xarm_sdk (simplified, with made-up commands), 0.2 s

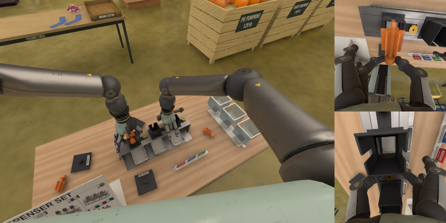R 549 -59 150, -1 0 -100, -94 -35 1, 26, tips 0 -25 144, 23 78 145, 0 19 146, -23 78 145. L 440 124 241, -20 -7 -98, 34 -94 0, 19, tips 0 18 145, 23 -78 145, 0 -18 146, -23 -78 145. Base. Camera 130 -7 864, 59 -7 -80, -12 -99 0
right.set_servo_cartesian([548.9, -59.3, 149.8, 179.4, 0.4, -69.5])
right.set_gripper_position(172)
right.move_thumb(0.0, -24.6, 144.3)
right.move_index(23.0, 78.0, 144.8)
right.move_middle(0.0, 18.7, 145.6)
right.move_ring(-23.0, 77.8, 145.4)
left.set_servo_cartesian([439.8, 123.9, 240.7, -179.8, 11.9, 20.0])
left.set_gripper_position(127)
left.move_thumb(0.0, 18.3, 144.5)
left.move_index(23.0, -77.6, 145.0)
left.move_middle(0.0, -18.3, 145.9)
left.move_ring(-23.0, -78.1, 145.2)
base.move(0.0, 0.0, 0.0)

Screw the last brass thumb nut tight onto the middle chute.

right.set_servo_cartesian([562.9, -29.5, 149.9, 179.5, 0.4, -70.1])
right.set_gripper_position(111)
right.move_thumb(0.0, -17.6, 143.3)
right.move_index(23.0, 86.0, 140.8)
right.move_middle(0.0, 20.7, 146.6)
right.move_ring(-23.0, 85.8, 141.4)
left.set_servo_cartesian([440.4, 122.5, 240.8, -179.8, 11.9, 20.0])
left.set_gripper_position(26)
left.move_thumb(0.0, -0.2, 136.6)
left.move_index(23.0, -77.7, 144.9)
left.move_middle(0.0, 9.7, 132.9)
left.move_ring(-23.0, -78.3, 145.2)
base.move(-0.3, -1.1, -0.2)
